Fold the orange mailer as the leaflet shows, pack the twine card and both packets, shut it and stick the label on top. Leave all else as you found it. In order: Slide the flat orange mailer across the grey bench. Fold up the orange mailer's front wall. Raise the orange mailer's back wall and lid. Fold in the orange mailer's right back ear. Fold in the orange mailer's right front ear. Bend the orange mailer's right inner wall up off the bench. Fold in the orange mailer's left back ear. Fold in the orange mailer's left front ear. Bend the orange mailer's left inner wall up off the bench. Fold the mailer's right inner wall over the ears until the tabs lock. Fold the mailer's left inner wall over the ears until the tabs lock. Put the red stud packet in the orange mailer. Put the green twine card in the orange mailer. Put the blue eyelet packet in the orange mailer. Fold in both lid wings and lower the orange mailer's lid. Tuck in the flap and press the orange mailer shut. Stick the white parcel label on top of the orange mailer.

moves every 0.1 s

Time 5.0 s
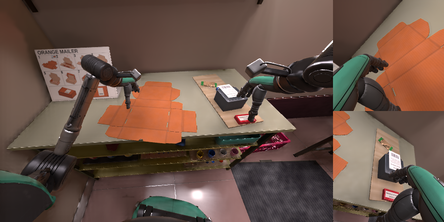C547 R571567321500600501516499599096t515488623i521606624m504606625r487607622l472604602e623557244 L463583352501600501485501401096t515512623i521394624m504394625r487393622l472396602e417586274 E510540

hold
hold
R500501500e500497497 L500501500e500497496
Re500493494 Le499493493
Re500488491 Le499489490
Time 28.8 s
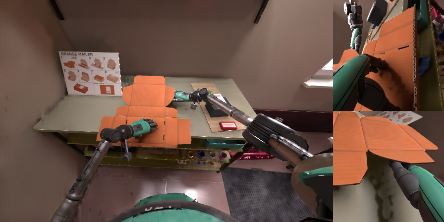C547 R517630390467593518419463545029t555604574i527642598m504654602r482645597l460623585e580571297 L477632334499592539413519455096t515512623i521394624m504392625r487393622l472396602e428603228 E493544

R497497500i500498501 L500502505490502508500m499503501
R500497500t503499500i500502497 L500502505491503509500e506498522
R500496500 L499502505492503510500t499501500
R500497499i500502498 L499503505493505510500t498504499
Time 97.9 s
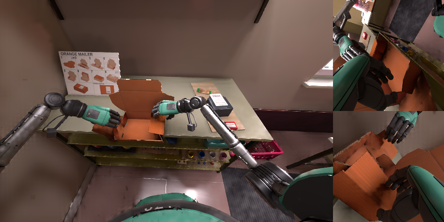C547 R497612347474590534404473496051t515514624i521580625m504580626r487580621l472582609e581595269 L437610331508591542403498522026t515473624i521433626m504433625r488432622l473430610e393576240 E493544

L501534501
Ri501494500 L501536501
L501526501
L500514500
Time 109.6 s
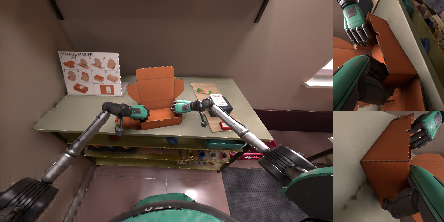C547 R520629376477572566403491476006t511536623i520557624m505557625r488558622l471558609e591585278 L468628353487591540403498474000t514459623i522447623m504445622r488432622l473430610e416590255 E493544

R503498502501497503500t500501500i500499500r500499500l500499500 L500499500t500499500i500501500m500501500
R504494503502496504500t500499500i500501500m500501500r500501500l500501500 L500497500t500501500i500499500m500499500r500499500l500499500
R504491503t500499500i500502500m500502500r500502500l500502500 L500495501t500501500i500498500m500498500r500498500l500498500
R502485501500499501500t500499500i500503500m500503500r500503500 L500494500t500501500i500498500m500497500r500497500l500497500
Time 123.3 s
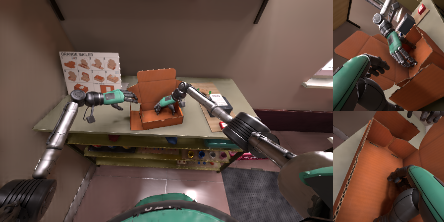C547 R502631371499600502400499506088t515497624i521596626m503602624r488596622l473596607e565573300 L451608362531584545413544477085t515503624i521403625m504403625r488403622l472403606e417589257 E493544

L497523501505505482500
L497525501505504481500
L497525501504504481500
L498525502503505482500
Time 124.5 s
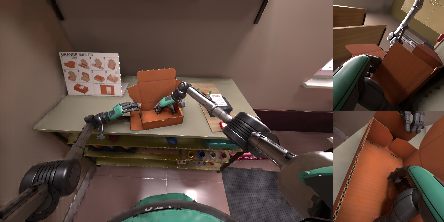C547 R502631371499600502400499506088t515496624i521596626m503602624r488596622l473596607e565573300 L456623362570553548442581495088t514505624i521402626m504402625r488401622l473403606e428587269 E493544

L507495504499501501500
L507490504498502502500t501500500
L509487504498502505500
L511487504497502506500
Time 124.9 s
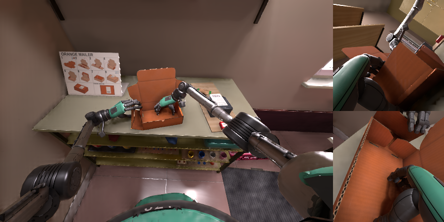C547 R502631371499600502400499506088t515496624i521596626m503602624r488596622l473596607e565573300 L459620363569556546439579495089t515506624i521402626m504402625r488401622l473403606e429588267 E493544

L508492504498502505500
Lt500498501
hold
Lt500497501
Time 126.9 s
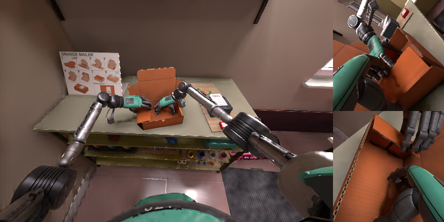C546 R502631371499600502400499506088t515496624i521596626m503602624r488596622l473596607e565573300 L470619365524589540406531488067t514498625i523415626m504417624r488417622l473415609e425589265 E493544

Lt504464497
hold
hold
Lt503482500i498510499m500504500
L499502504500500498500t499500500i500501500m500501500
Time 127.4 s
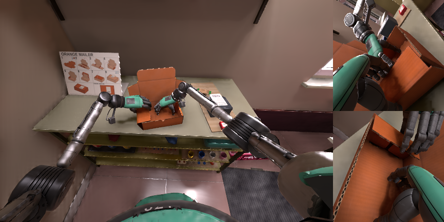C546 R502631371499600502400499506088t515496624i521596626m503602624r488596622l473596607e565573300 L469619365522589540405529487067t514498625i523415626m504417624r488417622l473415609e425589265 E493544

L498500504500502492500t500501500i500499500m500499500r500499500l500499500
L496498503500504487500t499501500i500499500m500498500r500498500l500498500
L495497502501506483500i500499500l500498500
L494497502502506482500m500498500r500498500
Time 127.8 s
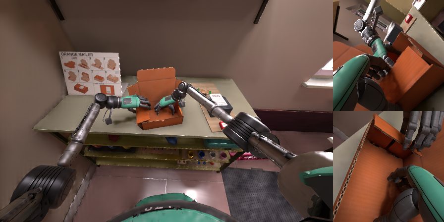C547 R502631371499600502400499506088t515496624i521596626m503602624r488596622l473596607e565573300 L469618365538584539410544493073t515502625i523413625m504416624r488415622l473413609e426588265 E493544

L494498502502506481500
L494498501502506482500t498497501
L497499502501504487500
Lt497495501i500502500
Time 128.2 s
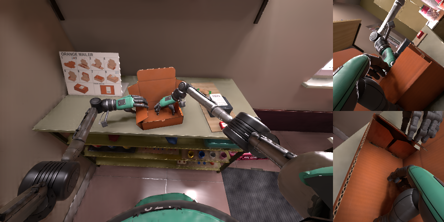C547 R502631371499600502400499506088t515496624i521596626m503602624r488596622l473596607e565573300 L467616364558572538422563500076t515505625i523412625m504415624r488414622l473413609e428587269 E493544

Lt497494501
Lt496493501
Lt496492501
L501501502501501497500t496491501i500503500
L502499501501502494500t496491501
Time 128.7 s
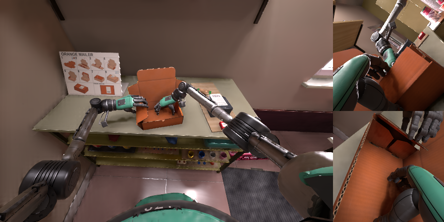C547 R502631371499600502400499506088t515496624i521596626m503602624r488596622l473596607e565573300 L467616364559571538423564500076t515504625i522411625m504414624r488414622l473413609e428587269 E493544

L502498501501503492500t496490501i501504501
L502498501501503492500t496489501
L502498501t496488501i501505500
Lt499494501i499501500m500500501r500494500l500495499
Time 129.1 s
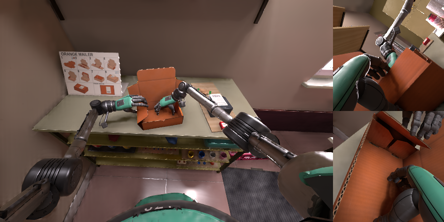C547 R502631371499600502400499506088t515496624i521596626m503602624r488596622l473596607e565573300 L468614364566566537429570502078t514506624i522411626m504414624r488414622l473413609e429586270 E493544

Lt501493501i499502500m500501501r500500499l500499500
Lt501489502i499504500m500502501r500504500l500503501
L501501502500501499500l500505501
Lt500485502i500506500m500502500
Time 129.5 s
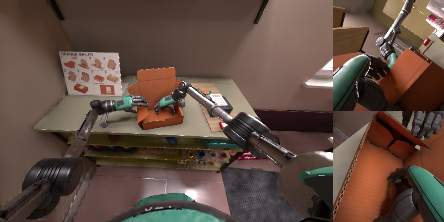C547 R502631371499600502400499506088t515496624i521596626m503602624r488596622l473596607e565573300 L468614364566565537429570503078t515506624i521411626m504415625r488416622l473414609e430586270 E493544

Lt500472502i500512500m500505499
Lt501457499i500519499m500509499
L501502502t501456499i500520499m500509499
Lt502472495i500513498m500509499r500503500l500503500
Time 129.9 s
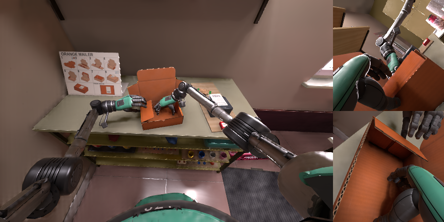C547 R502631371499600502400499506088t515496624i521596626m503602624r488596622l473596607e565573300 L468615364566565537429570503044t514484626i521427625m504423624r488417622l473415609e429586270 E493544

L502500502t502483496m500507500r500508500l500508500
Lt501498498i500496501m500502502r500509500l499508500
L503499502t501505498i500489501m500494501r500501500l499500500
Lt501505498i500490501r500497500l500496500
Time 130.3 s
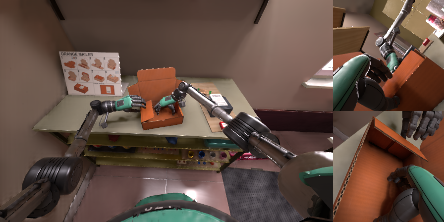C547 R502631371499600502400499506088t515496624i521596626m503602625r488596622l473596607e565573300 L468615364566565537429570503043t515485625i521427625m504426625r488424622l472422609e430586271 E493544

L500501502
Lm500498500
R500502502500500500500 L500502503
hold
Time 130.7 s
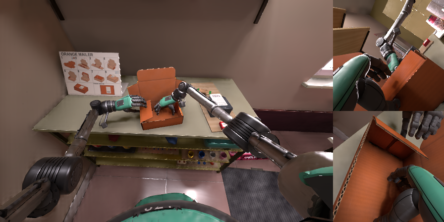C547 R502631371499600502400499506086t515497625i521595626m503601625r488596622l473596607e565573300 L468615364567565537429571503052t515488623i521421625m504421625r488421622l473418609e430585271 E493544

R500502502 L501501502t501497501
Rt500508501 L501500500
hold
Rt500505501
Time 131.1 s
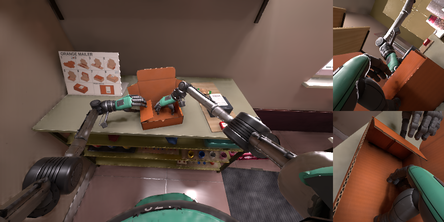C547 R501631371499600502400499506079t515501625i521592626m504597625r488596622l473596607e565573299 L468615363567565537429571503051t515487624i521421625m504421625r488421622l473418609e430585270 E493544

R501504500t500503500i500500499 L500502501500500502500t500497500
R501508500 L500504502499498507500
R502511499 L500506502499497512500
R503515499t500503500i500502500m500499500 L503507502498495516500
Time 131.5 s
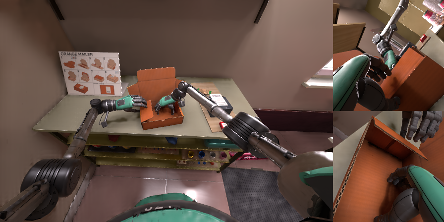C547 R501631371499600502400499506079t515500625i521592626m504596625r488596622l473596607e564573300 L467616364560571538423564501048t515484624i521421625m504421625r488421622l473418609e428586269 E493544

R504518499t500502500i500502500 L506506503498494518500t500500501
Rt500501500i500502500 L506506504498494518500t500500501
Ri500502500 L506506505498494518500t500500501
R504518499t501500500i500503500 L506508505497493519500
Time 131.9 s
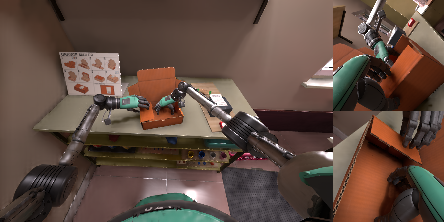C546 R501631372499600503400499506080t515499624i521593626m504596625r488596622l473596607e564572300 L469618365537584540410543493049t515485625i521421625m504421625r488421622l473418609e426588266 E493544

L505507504497494517500t500501500
Rt500499500
L500503503500499503500
Rm500500501 Lt500500499
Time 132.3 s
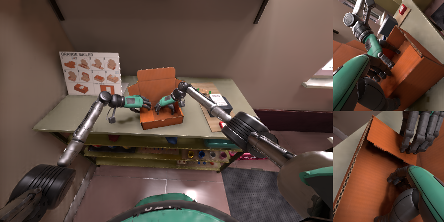C547 R501631372499600503400499506080t515499624i521593626m504596625r488596622l473596607e564572300 L469620365522589539405529487050t515486625i521421625m504421625r488421622l473418609e425588265 E493544

Li501500501
hold
Rm500501500 L501503503499499502500t500496500i500504500m500503500r500504500l500503500
L502507503499498509500t500495500i500505499m500504500r500505500l500504500
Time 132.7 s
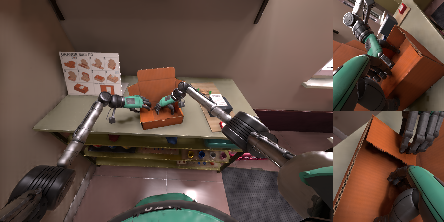C547 R501631372499600503400499506082t515498624i521595626m504595625r488596622l473596607e564572300 L469620365521589540405528487049t515485624i521420626m504421625r488421622l473418609e425588265 E493544

L503511504500496516500i500506499m500504500r500505500l500504500
L502512504500494519500t500501500i500502500m500504500r500506500l500504500
L501512504501494517500i500499500m500504500r500506500l500504500
L500510504503496510500i500499500m500504500r500506500l500504500
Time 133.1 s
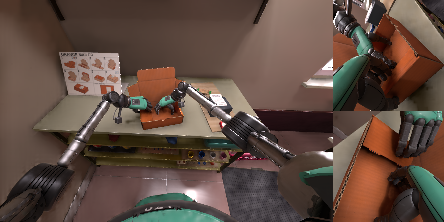C547 R501631372499600503400499506082t515499624i521596626m504595625r488596622l473596607e564572300 L469623366498591541402507480044t515483624i521422625m504427625r488429622l473424609e424588265 E493544

L499508502504498504500m500504500r500506500l500504500
L498506501505500501500t501492499i500504500m500501500r500499500
L497506501505501501500
L497506501505501500500
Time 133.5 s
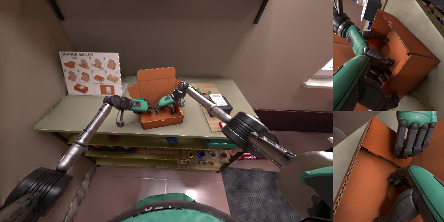C547 R501631372499600503400499506082t515499624i521596626m504595625r488596622l473596607e564572300 L469625366494588547402505480038t515479624i521423625m504428625r488431622l473428609e423590262 E493544

L497506502505501500500t500495500i500505500m500502500r500501500l500502500
L497506502505501500500m500503500
L497506501505501500500t500497500i500505500r500502500l500502500
L497506501505500499500t500497500i500506500m500503500r500503500l500503500
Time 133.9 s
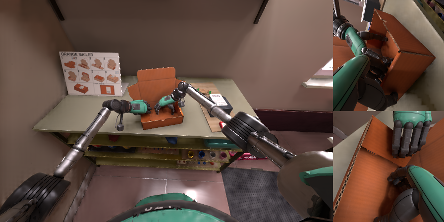C547 R501631372499600503400499506082t515499624i521596626m504595625r488596622l473596607e564572300 L468626365495584554402506482032t516474624i521424625m504430625r488432622l473429609e422591259 E493544

L497506502505500499500i500506499m500503499
L497506502505501500500t500497499i500506499m500504499r500503500l500503500
L497505502505501500500t500497499i500506499r500502500
L497504502505501500500t500496499m500504499l500502500
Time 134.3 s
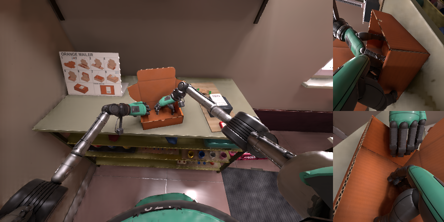C547 R501631372499600503400499506082t515499624i521596626m504595625r488596622l473596607e564572300 L467627365496580560402508483026t516471623i521428625m504432625r488435622l473433609e421593256 E493544

L497503501505501500500t500496500i500505500m500503500
L497503501505501500500t500495499i500506499m500504499r500501500
L497503502505501500500t500494499i499507499m500505499r500502500l500501500
L497502502505501500500t501494499i499508499m500506499r500503500l499502500
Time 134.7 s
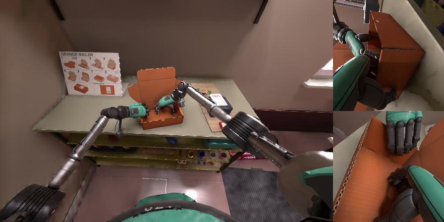C547 R501631372499600503400499506082t515499624i521596626m504595625r488596622l473596607e564572300 L467628365497575566402509485020t515467622i521430625m504434625r488436622l473434609e421594253 E493544

L497502502505501500500t501493499i499508499
L497502502506501499500t501492498i500509498m501507498r500502500l500503500
L496502502505501499500t502491497i500510497m501508497r500502500l500503500
L497501502t502490497i500512497m501509497r500503499
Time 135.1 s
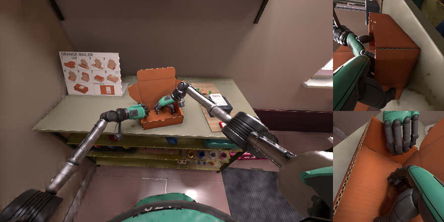C547 R501631372499600503400499506082t515499624i521596626m504595625r488596622l473596607e564572300 L466628364499570571401511487017t515465622i521431625m504435626r488438622l473437609e420595250 E493544

Lt502489497r500504498
L497501502500500500500t501488496i499513497m500510497
Lt502487496
Lt502486495i499514497m500510496
L497501503t502485494i500514496
hold
Lt502483493i500515495m501511495
hold
Lt502481493i499517495m501512495
hold
Lt503479492
Lt503478491i499518495m500513495
hold
Lt503477490i499519494m500514494
Lt503476489i499520493
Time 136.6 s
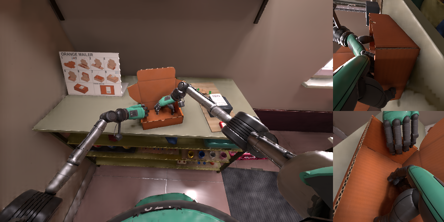C547 R501631372499600503400499506082t515499624i521596626m504595624r488596622l473596607e564572300 L466628364499570572401511488015t515464622i521432625m504436626r487439621l472438609e420594250 E493544

Lt503475488m501514493
hold
Lt504473487i500521493m501515493r501504499
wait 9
L497501502501500496500
L497500502502500493500
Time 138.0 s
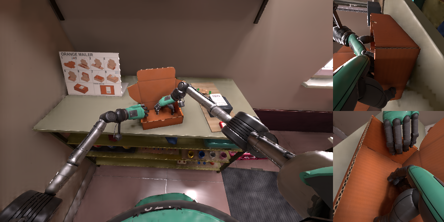C547 R501631372499600503400499506082t515499624i521596626m504595624r488596622l473596607e564572300 L466628364501569572402514488015t516464622i522432625m504436626r488439622l472438609e420595250 E493544

L497500502502500490500
L496499502502500490500
L497498502502499492500m500516492
L497498502501499495500
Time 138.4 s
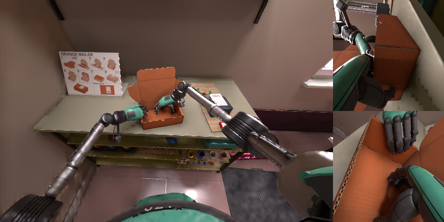C547 R501631372499600503400499506082t515499624i521596626m504595624r488596622l473596607e564572300 L466628364508567574404524488015t515463622i523433625m504435626r488437623l472438609e421596248 E493544

hold
hold
L499498504494499501500t504480492i498516495m501513494r500506498
L500499505488498503500t501493498i499505499m500505498r500502499
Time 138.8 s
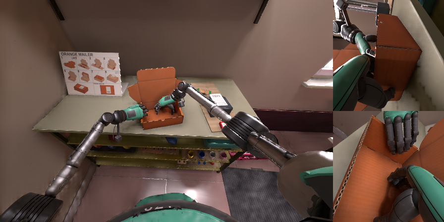C547 R501631372499600503400499506082t515499624i521596626m504595624r488596622l473596607e564572300 L466628364507571570404523487015t514464622i522433626m504435626r488437622l472438609e420595249 E493544

L501500506484498505500t500501500i500499500m500499500r500499500l500499500
L501502506483497505500i501498500m500498500r500498500l500498500
L502504507483497505500t500501500i501498500m500498500r500497500l500497500
L503505506483498505500t500502500i500498500m500498500r500497500l500497500
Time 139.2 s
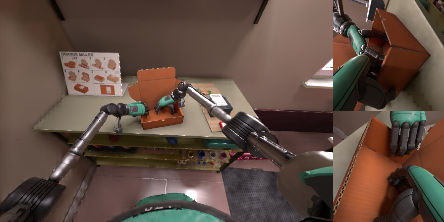C547 R501631372499600503400499506082t515499624i521596626m504595625r488596622l473596607e564572300 L467628365499585553403512479021t514467623i523430626m504432626r487434622l472436609e420591257 E493544

L503505506483498506500
L504504506482498506500m500499500
L504504506483498506500
L504504506483498506500t501499499
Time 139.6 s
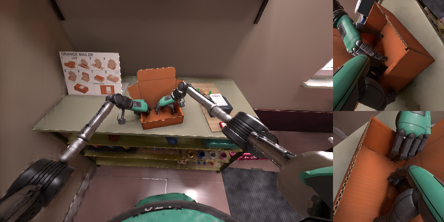C547 R501631372499600503400499506082t515499624i521596626m504595625r488596622l473596607e564572300 L467630366491594532403499475025t514470623i522428626m504431626r488433622l472434609e424586267 E493544

L504505506483498506500
L505505506484498505500t501497499i501501500
L504505504490499503500t502503501i499502499m500502499r500501499l500497500
L502504503t502497501i498505499m501503499r500504499l500501500
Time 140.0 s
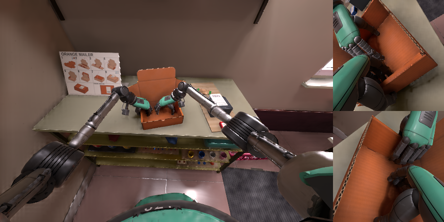C547 R501631372499600503400499506082t515499624i521596626m504595625r488596622l473596607e564572300 L468631366485598515404489474028t514473623i522430625m503431626r488433622l472433609e429580277 E493544

Lt502490499i498507499m501504499l500501500
Lt502482495i499508498m500504499
Lt502485496i500506499
Lt502483495i500507498m500504499r500502499l500501500
Lt503473490i500513497m501507498r500504499
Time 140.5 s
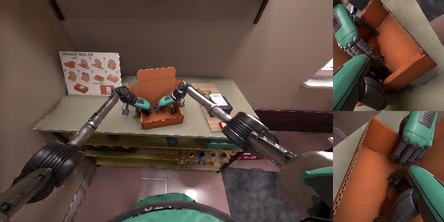C547 R501631372499600503400499506082t515499624i521595626m504595625r488596622l473596607e564572300 L468631366485598514404489474024t514471624i521433625m504433625r487435621l472435609e430580277 E493544

L500502502t504465485i499518495m501510497r501505499
L499502502t504465484
L498501502t504464484i499518494m500511497l500501500
L498501502499500501500r500506498
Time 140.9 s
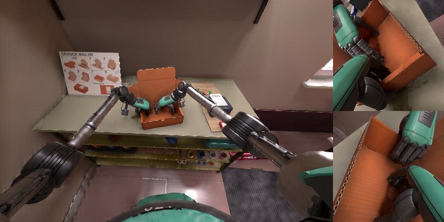C547 R501631372499600503400499506082t515499624i521596626m504595625r488596622l473596607e564572300 L467631366485598515404489474022t514470623i521433625m504433626r488435622l473436609e429580276 E493544

L497500502
L497499502t504466484
L497499502
hold
hold
